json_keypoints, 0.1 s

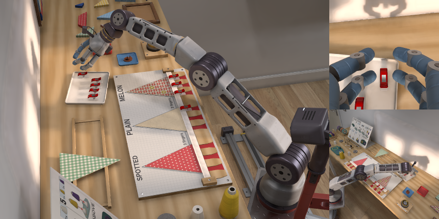R 1158 -95 79, 65 32 -69, 45 -89 0, 24, tips 18 -20 146, 18 20 146, -18 20 147, -18 -20 146. Base. Camera 364 1131 1074, 25 -71 -66, -94 -34 1
{"arm": {"points": [1080.2, -133.6, 161.6, 1148.4, -75.2, 79.0, 1168.1, -114.5, 79.2], "thumb": [18.4, -20.0, 146.3], "index": [18.4, 20.0, 146.3], "middle": [-18.4, 19.8, 146.7], "ring": [-18.4, -19.7, 146.2]}, "base": [0.0, 0.0, 0.000]}

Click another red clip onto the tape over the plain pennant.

{"arm": {"points": [1080.2, -133.7, 160.4, 1149.2, -76.8, 77.9, 1167.4, -113.0, 78.0], "thumb": [18.4, -17.5, 146.3], "index": [18.4, 17.0, 146.3], "middle": [-18.4, 16.3, 146.7], "ring": [-18.4, -17.2, 146.2]}}
